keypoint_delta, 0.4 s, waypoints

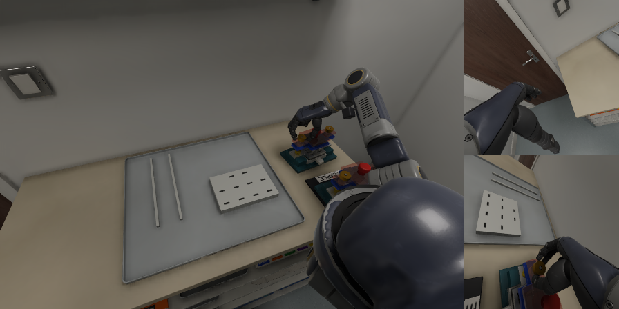R 246 475 580, 0 100 0, -95 -1 30, 31, tips 15 24 124, 24 70 125, 6 70 125, -10 40 65, -22 40 58. L -562 255 -60, 0 100 0, 56 0 -83, 96, tips 15 12 123, 21 -106 124, 4 -106 125, -13 -107 122, -28 -104 102. Base. Head -34 44. Camera 602, 0 70 72, 100 0 0

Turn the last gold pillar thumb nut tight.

R501500499490501507511501495t501511498i499494499m500493498r500500500l501500501 L500500499500500501500500501 B500500500
